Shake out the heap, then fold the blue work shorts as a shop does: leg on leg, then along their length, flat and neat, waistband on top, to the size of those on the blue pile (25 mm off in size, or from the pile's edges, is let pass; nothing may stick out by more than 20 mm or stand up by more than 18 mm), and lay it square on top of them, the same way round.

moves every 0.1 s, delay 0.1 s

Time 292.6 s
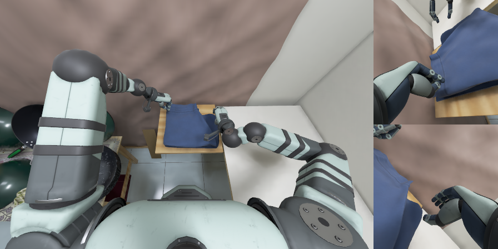C558 R536627341499587549497451587035t512515605i518563605m503563606r489563602e607597278 L473633359503600501409503459000t512459598i522457606m503460604r489458602e449540302 E500557

B518500500
Li499500500
hold
hold
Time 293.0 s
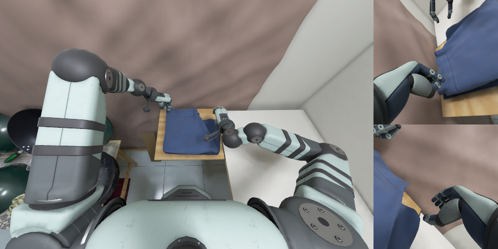C558 R536627341499587549497451587035t512515605i518563605m503563606r489563602e607598279 L473632359503600501409503459000t512459598i522457606m503460604r489458602e450540302 E500557

Lt495503502i500501500
hold
Lt495502501
Li499501500
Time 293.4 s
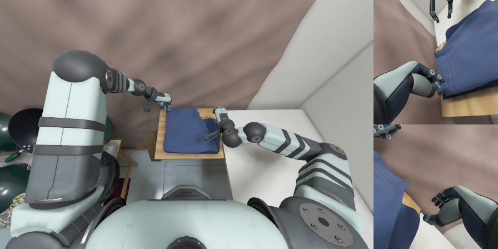C558 R536627342499587549497451587035t512515605i518563605m503563606r489563602e607598279 L473632360503600501409503459000t512459599i522458606m503460604r489458602e449540303 E500557

hold
hold
hold
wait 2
Re495500506
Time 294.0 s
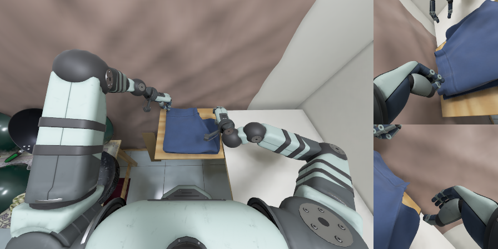C558 R536627342499587549497451587035t512515605i518563605m503563606r489563602e607598279 L473632360503600501409503459000t512459599i521458606m503460604r489458602e449540303 E500557

Re492500510
Re490500511
Re491500511
Re490499511 Li499502499
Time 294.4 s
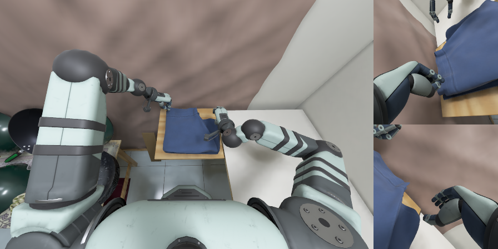C558 R536627342499587549497451587035t512515605i518563605m503563606r489563602e604598283 L473632360503600501409503459000t512459599i521458606m503460604r489458602e449540303 E500557

R499498499e490497513
R497498499e489494515 L500499499
R492501498497498501500e487472523 L506501499500502500500t495505501i500499500m500498500r500498500
R495504499494499500500e485448530 L514503500500504500500t495508502i500497501m500495501r500496500
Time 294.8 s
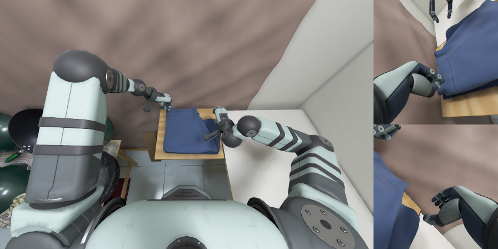C558 R535628342498588548497452588035t512515605i518563605m503563606r489563602e599593290 L473633360503600501409503459000t512459599i521458605m503460604r489458602e450541303 E500557

R504504501493502499500e488449523 L519504501500505500500t495514502i500492502m500490501r500492500
R505504502492503499500e494469511 L520504501500506500500t495511502i500494501m500493501r500495500
R501505500491501499500e499486504 L521505500500506500500t498510502i499494501m500493500r500494500
R498505500492500500500e500489501 L522504501500506500500t501504502i500497500
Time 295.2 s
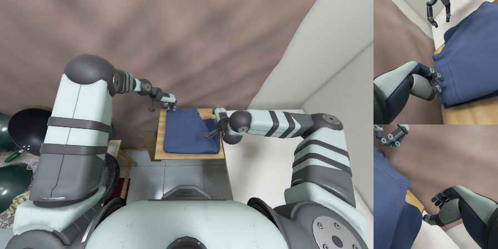C558 R535630342499592539498461592035t512515605i518563605m503563606r489563602e596578295 L481634360503600500406503466006t508470600i521452607m503452605r489452602e453544304 E500557

R498505499492500500500e500491501 L521504501500506501500t502506502i499495500m500494500r500494500
R498505500492500500500e500491501 L520504501501506501500t502502502i499498500m500498501r500498500
R498505500492500500500e499493501 L520505500501506500500t502504501i499495499m500496500r500496500
R498505500492500500500e498494501 L520504501500506500500t502500501i498499499m500499500r500499500
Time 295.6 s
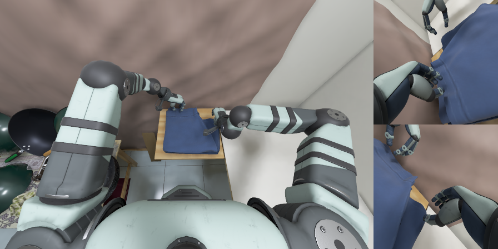C558 R535632342499596528498472596035t512515605i518563605m503563606r489563602e596574296 L490636361502600501403502475016t509475603i520447607m503447605r489447602e457548305 E500557

R498505500491500499500e496493503 L521504501500506500500t502503501i499496499m500496500r500496500
R498505500491500499500e496493504 L520504501500506500500t501506501i499494500m500494501r500494500
R498506500492500500500e497493503 L517504500500504500500i500494500m500494500r500494500
R498506500492501500500e495494502 L513504500t501504500
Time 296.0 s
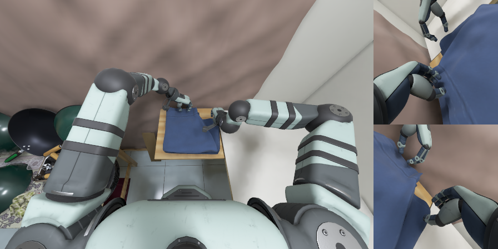C558 R534635342500599515497485599035t512515605i518563605m503563606r489563602e594571297 L499638362502600500401502483026t511480604i518442606m503442606r489441602e459554307 E500557

R498505500492500500500e496495503 L510503499i499498500
R498505500492500500500e496496503 L509503499t501501500
R499505500494500500500e496494503 L509504498
R499504500e496495503 L509504499
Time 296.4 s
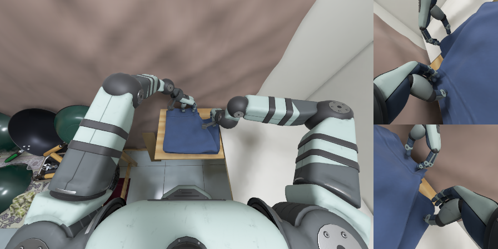C558 R534638342499600504498496600035t512515605i518563605m503563606r489563602e593569298 L504640362502600500401502483031t512482604i517439606m503439605r489439602e462556307 E500557

R500504499 L508503499
R499504499 L506503499
R499505499 L505504499
R499505499 L505505499
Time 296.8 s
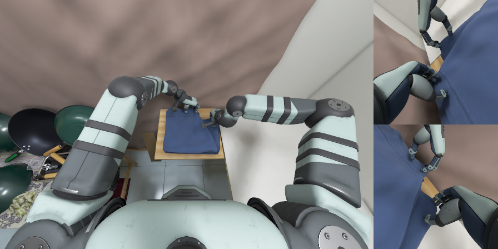C558 R534640342500600503498497600035t512515605i518563605m503563606r489563602e592568298 L507642362502600500401502483031t512483604i517439606m503439605r489439602e463557307 E500557

R499506499 L505504499
R500506498 L505504498
R500507498 L503504498
R499506499 L501504499
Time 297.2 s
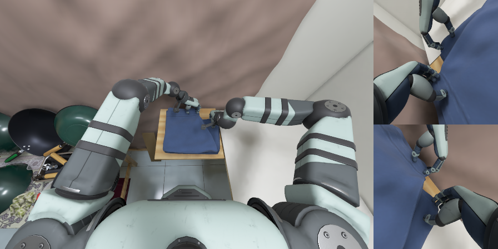C558 R534643342500600503498497600035t512515605i518563605m503563606r489563602e592570298 L509644362502600500401502483031t512483604i517439606m503439605r489439602e464560307 E500557

R499506499 L500503499
R499506499 L500503499
R499506499 L501504498
R499505499 L501505498
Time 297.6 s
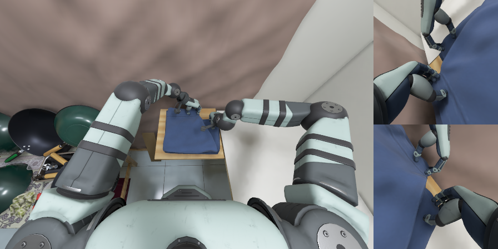C558 R534646342500600503498497600035t512515605i518563605m503563606r489563602e592572298 L510646362502600500401502483031t512483604i517439606m503439605r489439602e464562307 E500557

R500504499 L501504498
R500505499m500501500 L500504499m501499501
L500504499t501499501
R500505499 Li501499499
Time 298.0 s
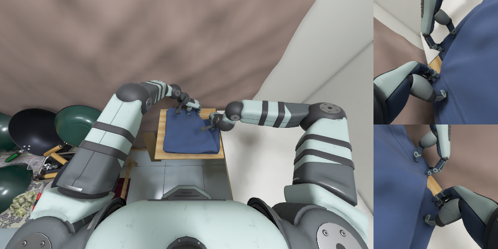C558 R534646343500600503498497600035t512515605i518563605m503562605r489563602e593572299 L510647363502600501401502483031t512484604i517440606m503440605r489439602e464563308 E500557

Lt501498501m500498501
hold
Rt501501500m501502501 Lt500498500
R500504499 Lm500497501
R500503499 L500503498
Lt500497499i500499501
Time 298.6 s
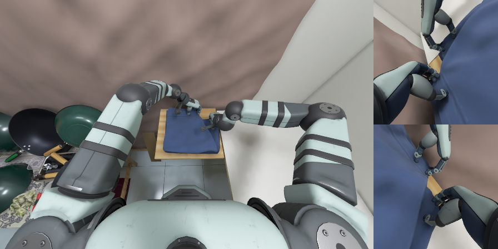C558 R534646343500600503498497600035t512515605i518563605m504563605r489563602e593572299 L510647363502600501401502483031t512483605i518439605m504440605r489439602e464563308 E500557

hold
Lm500497501
Rt501501499m500502500
Li499499500m500497501
hold
Rm499502501
Rt501502500 Lt501497499
R500502499t501502501 Lm500496501
hold
Rm500502501 Lt501498500
Li501500500
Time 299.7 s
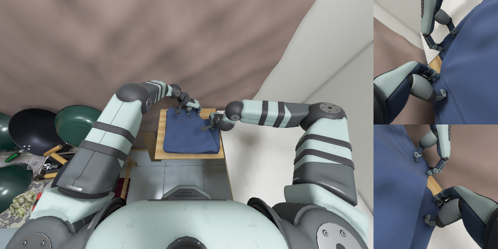C558 R534646343500600503498497600035t512515605i518563605m503564605r489564602e593572299 L510647363502600501401502483031t513482604i517439605m503439605r489439602e464563308 E500557

Rm500502501
hold
hold
hold
Rt502502500i500500499 Lm499497501
Lt500499500
hold
Lt501499501
Ri500500501
hold
Li500499500
Rm500501500 Lm500497501
hold
hold
hold
Li499500500m501497501
Rt501501500 Lt501499499
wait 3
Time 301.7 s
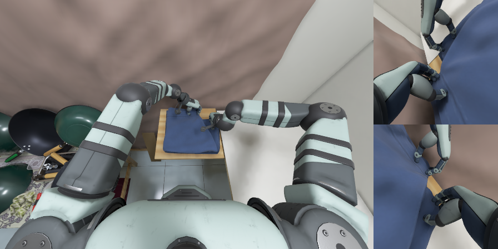C558 R534646343500600503498497600035t513515605i518563605m503564605r489564602e593572299 L510647363502600501401502483031t513482604i517439606m503439606r489439602e464563308 E500557

hold
Li501500501m499498502
hold
hold
Lm500498501
Li500499500
Lt500499500
Li500499499m500497500
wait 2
Rm500500501 Lt501499501i500499500
Rt501502500
Rt501502499
hold
Rm500501500
Lm500498501
hold
Li500499501
Rt500501500 Lt501500499
Ri500500499
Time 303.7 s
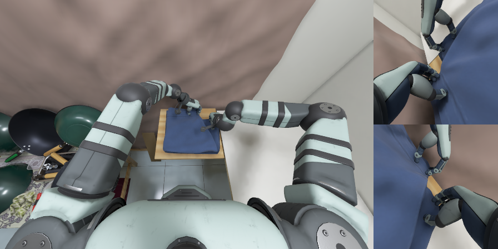C558 R534646343500600503498497600035t513516604i518563605m503563605r489564602e593572299 L510647363502600501401502483031t513482605i518439606m504439605r489439602e464563308 E500557

Rt500500501 Lm499499501
hold
hold
Li500499500
Ri500500501
hold
Lm500498500
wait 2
Lt501499501
Li501499500m500498501
Li501499499
Lt501499500
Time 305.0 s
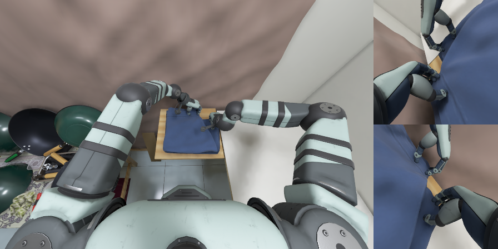C558 R534646343500600503498497600035t513516605i518563605m503563605r489564602e593572299 L510647363502600501401502483031t513482605i518439605m503439605r489439602e464563308 E500557

Rt500499500
hold
hold
Li500499501
Lm500499501
Li499500501
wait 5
Rm500502500
Lt501499499i500500499
hold
Rm500501501
hold
hold
Lt500496500i500501500m500501500r500503500
Ri500501500 Lt501491499i500504500m500503499r500505500
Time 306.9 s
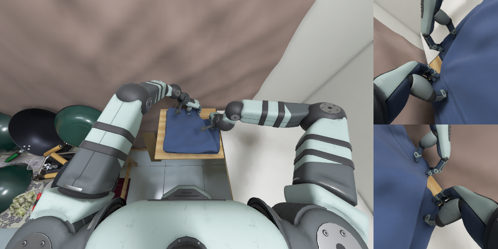C558 R534646343500600503498497600035t513516604i518563605m503563605r489564602e593572299 L510647363502600501401502483031t512483604i517439605m503439605r489439602e464563308 E500557

Lt501486497i500507499m500505499
Lr500504500
R499501498 L499501499t500494499i500503500r500504500
R499500498 L499498499t500501501i500500501
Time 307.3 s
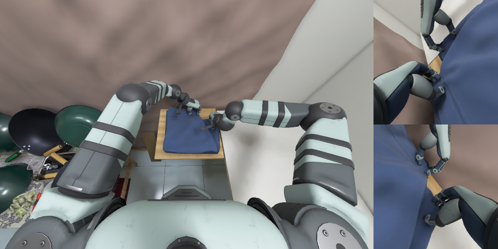C558 R534646343499600503498497600035t513516604i518563605m503564605r489564602e592572299 L510647363502600500401502483015t513472602i517445604m503443604r489445602e464563308 E500557

R500498499 L498497499t500503502r500503500
R500496499 L499496498t500503501
R499495498t500499500 L499495498m500502501r500503500
R499495498 L499494499
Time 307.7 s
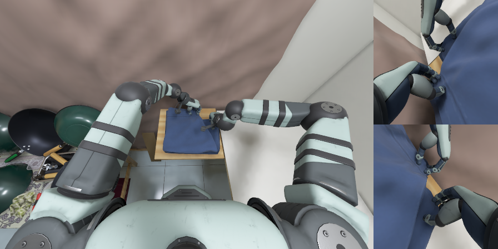C558 R534645343500600503498497600036t513515605i518564605m503564606r489564602e592571298 L510645362502600500401502483018t513475604i517444605m503444605r489448602e464561307 E500557

R499495499i500499500m500499500 L499494499t500501501
R499495499 L499494499
R500493498502500500500t500501500m500499499 L497493497t500502501m500498500r500499500
R502489497504500500500 L494490495t500505500i500496500m500495500r500491500
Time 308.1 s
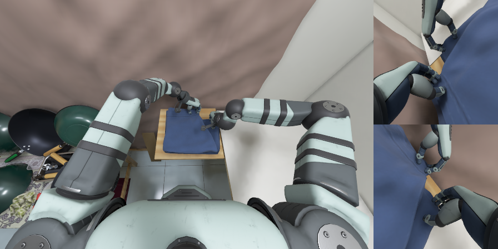C558 R534644342500600503498497600036t513515605i518563605m503563606r489564602e592570298 L510644362502600500401502483019t513476604i517444605m503446605r489449602e464560307 E500557

R505485495505500500500 L490486493t500506500i500495500m500494500r500490500
R507483494506500500500 L488483492
R507482493507500500500e510497493 L487481492
R507482494507500500500 L487481492
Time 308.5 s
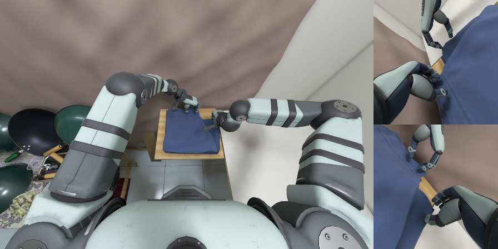C558 R537637341499599512498488599035t513516605i518563605m503563605r489564602e596567295 L506637360502600500401502483030t513482604i517439605m503439605r489439602e463551305 E500557

R506484494506500500500 L487483493
R505486495506500500500 L489486494
R502490496e502491497 L492491496
Re499493500
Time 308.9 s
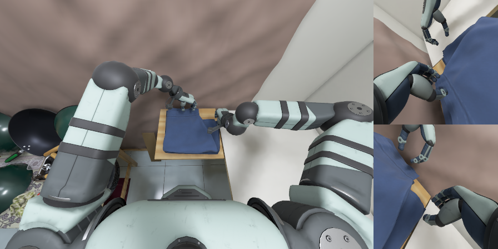C558 R539632340499598520497480598035t513516605i518563605m503563605r489564602e599566293 L502631358502600500401502483030t513482604i517439605m503439605r489439602e462546304 E500557

hold
hold
hold
hold
hold
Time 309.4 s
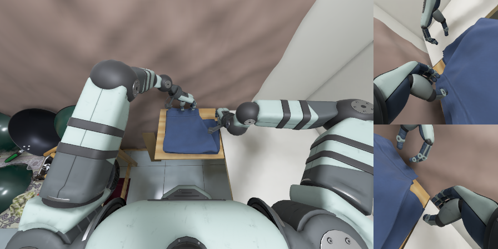C558 R539631339499598520498480598035t513516605i518563605m503563605r489564602e598564293 L501631358502600500401502483030t513482604i517439605m503439605r489439602e462545303 E500557

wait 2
R500500498502499500500 L491501493500499500500t500499500r500501500
R503500497504497501500 L482502488t500498500i500501500m500502500r500502500
R505501497505495501500 L477503485500498500500t500496500m500501500
R507501497506494501500 L478503485500498500500t501489498i500506499m500503499r500502500
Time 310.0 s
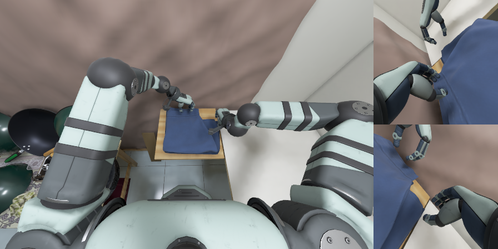C558 R540631339498597523495477597035t513516605i518563605m503563605r489564602e603566289 L497632355502600500402502482028t513481604i517440605m503440605r489440602e461542302 E500557

R507501497507494502500 L478504485500498500500t500499500i500502500m500502500
R508502497508494502500 L478504486500498500500t500496499i500502500m500502500r500502500
R508502497508493502500 L478504485500498500500t501487496i500507498m500505499
R508501497508492502500 L478504485500498500500t499500500i500501500m500502500r500503500
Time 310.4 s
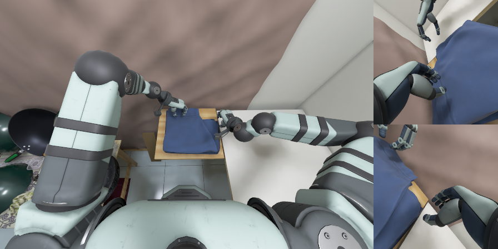C558 R543632339494594532487467594035t513516605i518563605m503563605r489564602e615574276 L488634349502600500402502479019t513475604i517443605m503443605r489442602e459539301 E500557

R509500497509492502500 L478503486500498500500t499502501
R509500498509493502500 L477503486500498500500t500497500i500503500m500502500r500503500
R509501499509493501500 L478504486500498500500t500503501i500501500m500502500
R508501499509493501500 L478504486500498500500t500499500i500501500r500502500
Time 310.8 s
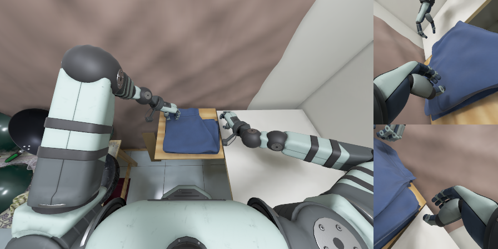C558 R547633338487590542479456587035t513516605i518563605m503563605r489564602e621579263 L479635344502600501403502476011t513470603i517447604m503446605r489446602e455537301 E500557

R508501499508493502500 L478504486500498500500t501488496i500506498m500504499
R507501498507494502500 L479504487t500502501i500501501m500501501
R506500498506495501500 L487505490t500498500i500501500m500501500
R504501498505496501500 L495506494t501491497i500505499m500504499
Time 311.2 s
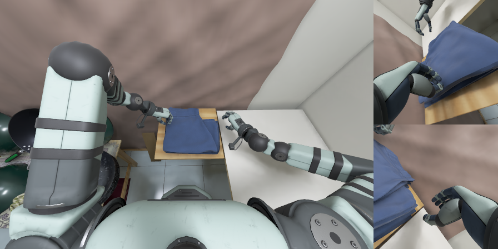C558 R550633338482585550472447580035t513516605i518563605m503563605r489564602e623581257 L470637339502600501403502474007t513468603i517449605m503448605r489447602e452536301 E500557

R502500499503497501500 L500507497t499505501i500499501m500499500
L501509497t499508502
L501510496m500498501
L501510496
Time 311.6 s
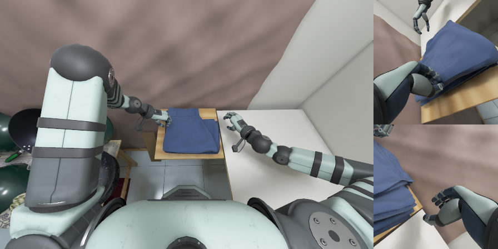C558 R551634338479583552470444577035t513516605i518563605m503563605r489564602e623581256 L470641338502600500403502474010t513471604i518449605m503448605r489447602e452538302 E500557

L501510496
L501510497
L501508497
L501506497
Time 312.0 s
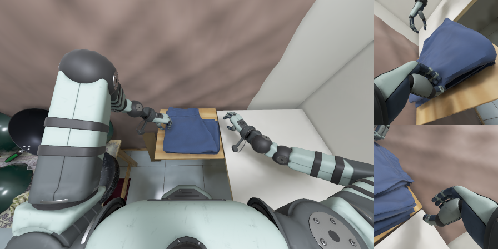C558 R551634338479583552470444577035t513516605i518563605m503563605r489564602e623581256 L471645337502600500403502474013t512473604i517448606m503448605r489447602e453541303 E500557

L500504497
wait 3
Lm500499500
hold
Li501499499
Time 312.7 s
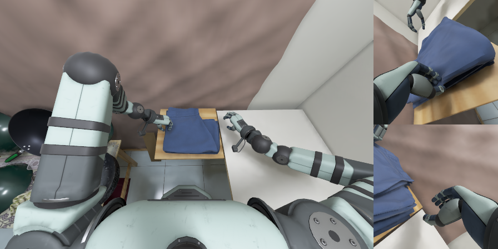C558 R551634338479583552470444577035t513516605i518563605m503563605r489564602e623581256 L471646336502600500403502474013t512473604i517448605m503448605r489447602e453542303 E500557

hold
hold
L499499499
L499496499i500499501
L499493499
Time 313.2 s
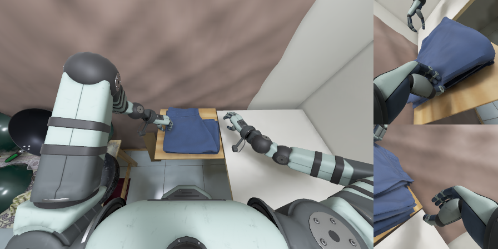C558 R551634338479583552470444577035t513516605i518563605m503563605r489564602e623581256 L471646336502600500403502474013t512473604i518448604m503448605r489447602e453541303 E500557

L500491499
L500490499i499501500
L499490499
L498491499500499499500t500501500i500499500m500499500r500499500
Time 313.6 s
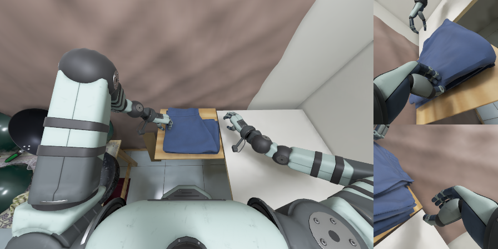C558 R551634338479583552470444577035t513516605i518563605m503563605r489564602e623581256 L471643336502600501403502474014t512473604i518447605m503447605r489447602e453539302 E500557

L497492498501496498500i500499500
L496493496502494496500t500502500i500498500m500498500r500498500
L495493494503492494500t500503500i500498500m500498500r500498500
L494492494504490493500t500502500
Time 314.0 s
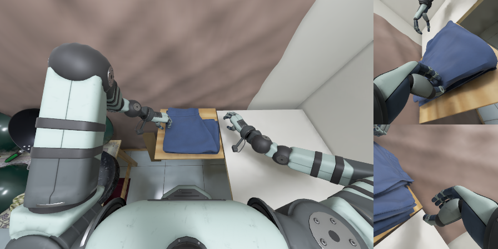C558 R551634338479583552470444577035t513516605i518563605m503563605r489564602e623581256 L471640335505600502405506468016t512475604i518446605m503446605r489446602e450536301 E500557

L493491493505488493500t500504500i500497500m500497500r500497500
L493490492505488492500t500502500i500498500m500498500r500498500
L493489492504488491500t500504500i500496500m500496500r500496500
L493490493504488492500t500501500i500499500m500499500r500499500
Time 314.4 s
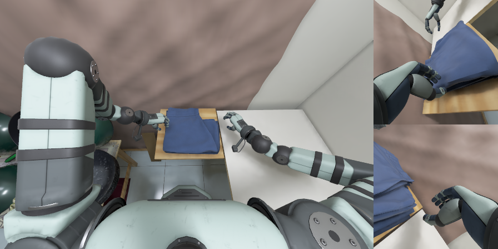C558 R551634338479583552470444577035t513516605i518563605m503563605r489564602e623581256 L468636333515598511413518454023t512478604i518443605m503443605r489443602e443533299 E500557

L493491493504488492500t500504500i500496500m500496500r500496500e484500499
L494492492504489493500t501501500i500499500m500499500r500499500
L494493493504490494500t501504500i500496500m500496500r500496500
L495494495503492495500t500504500
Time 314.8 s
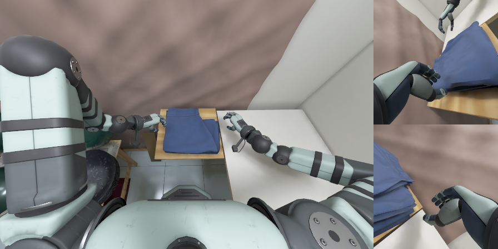C558 R551634338479583552470444577035t513516605i518563605m503563605r489564602e623581256 L466633330523595519424530442028t512481604i518440605m503440605r489440602e436533298 E500557

L497496497i500497500
hold
L500499499500500500500
hold
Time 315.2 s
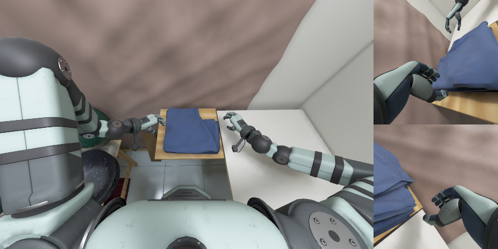C558 R551634338479583552470444577035t513516605i518563605m503563605r489564602e623581257 L465631330525594522429534438035t512485604i518437605m503437605r489437602e434533298 E500557

B499500500
B493500500
B481500500
B466500500
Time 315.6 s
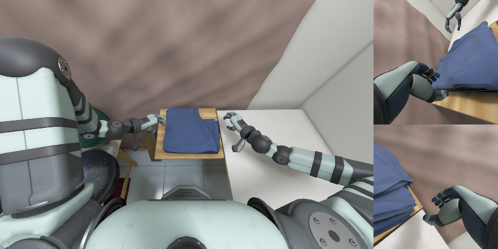C558 R551634338479583552470444577035t513516605i518563605m503563605r489564602e623581254 L465631329525594522429533438035t512485604i518437605m503437605r489437602e434533295 E500557

B453500500
B443500500
B438500500
B436500501
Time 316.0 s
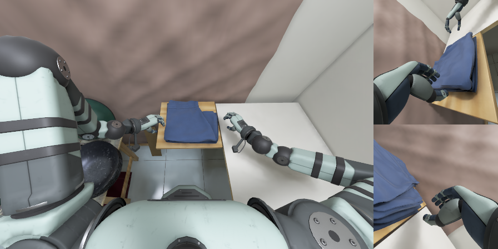C558 R551633337479583552470444577035t513516605i518563605m503563605r489564602e623581255 L465631329525594522429534438035t512485604i518437605m503437605r489437602e434533297 E500557

B437500501
B442500500
B450500500
B461500500
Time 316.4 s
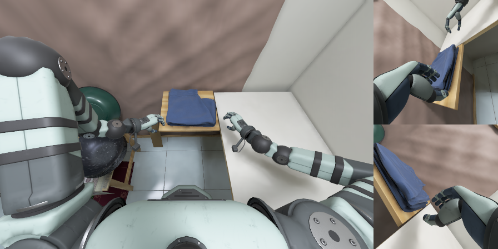C558 R551633339479583552470444577035t513516605i518563605m503563605r489564602e623581257 L465631330525594522429534438035t512485604i518437605m503437605r489437602e434533299 E500557

B474500500
B488500500
hold
hold
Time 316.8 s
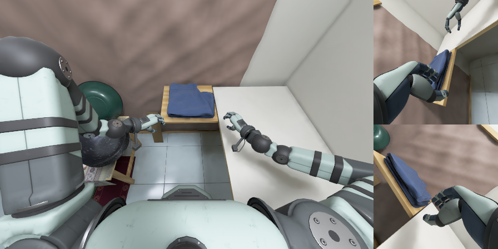C557 R551633339479583552470444577035t513516605i518563605m503563605r489564602e623581258 L465631331525594523429534438035t512485604i518437605m503437605r489437602e435533300 E500557

hold
hold
hold
hold
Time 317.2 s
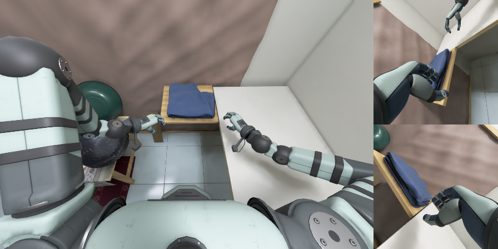C558 R551634338479583552470444577035t513516605i518563605m503563605r489564602e623581256 L465631330525594522429534438035t512485604i518437605m503437605r489437602e434533298 E500557

hold
hold
hold
hold
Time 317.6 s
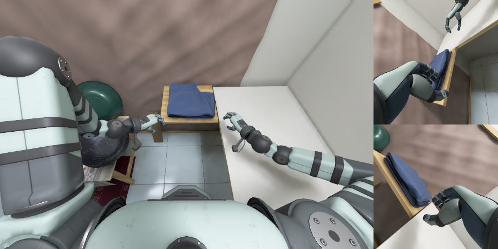C558 R551634338479583552470444577035t513516605i518563605m503563605r489564602e623581256 L465631330525594522429534438035t512485604i518437605m503437605r489437602e434533298 E500557

R497501499501501500500t500498500i500502500m500502500r500502500 L500501500502497499500t500501500i500499500m500498500r500498500
R495503499502502500500 L499504502504495497500
R492505500503503501500t500497500i500504500m500503500r500503500 L499507503505493496500t500503500i500497500m500496500r501496500
R492505500503503501500t500498500i500502500m500501500r500501500 L499507504506491496500t500501500i500499500m500499500r501499500e477520505
